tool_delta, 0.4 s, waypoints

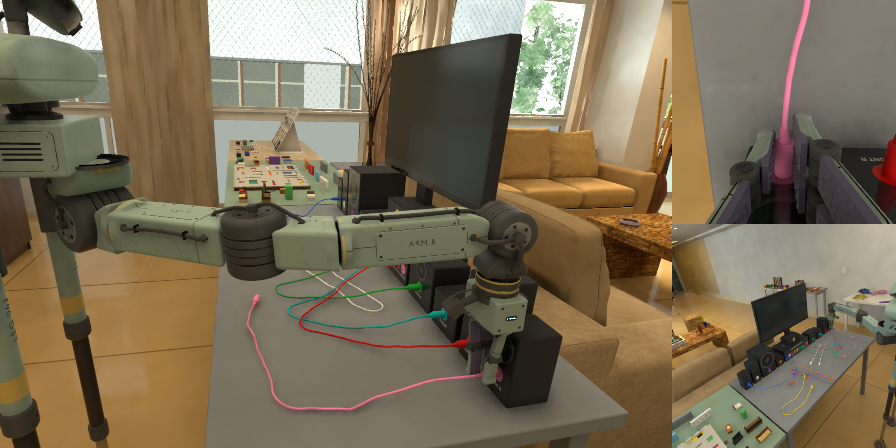R 261 430 566, 4 100 1, -24 0 97, 12. Base. Camera 487, 1 32 95, 100 -4 0

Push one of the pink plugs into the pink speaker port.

R501501500500498500513 B500500500
